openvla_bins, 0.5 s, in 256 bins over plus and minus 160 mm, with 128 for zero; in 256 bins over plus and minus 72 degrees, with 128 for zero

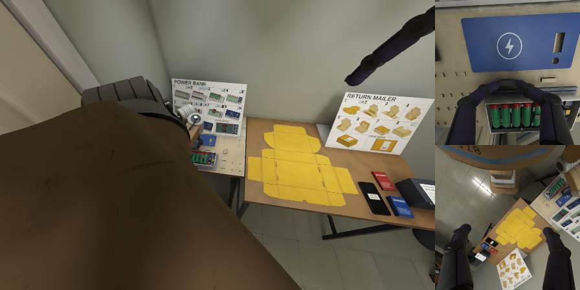R 202 -32 130, 0 61 80, -50 -69 52, 126, tips 0 -74 146, 0 74 147. L -135 5 825, 1 61 79, 99 12 -10, 29, tips 0 23 146, 0 -22 146. Base. Head 60 52. Camera 684, 0 -61 -79

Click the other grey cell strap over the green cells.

128 128 128 128 128 128 255 128 128 128 128 128 128 128 129 129 128 128 128 46 128 125 127 128 130 127 128 128 128 128 128
